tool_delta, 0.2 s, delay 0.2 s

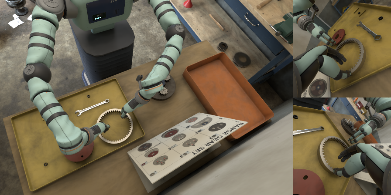R -104 815 202, 0 100 0, 77 0 63, 28, tips 13 19 105, 20 60 105, 6 59 105. L 17 816 302, 0 100 0, 78 0 63, 28, tips 13 -19 105, 20 -59 106, 5 -60 105. Base. Camera 890, 11 90 42, 99 -12 0

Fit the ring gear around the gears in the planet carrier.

R499499546t500500500m500500500 L500500545500500500499t500500500i500500500m500500500 B500500500
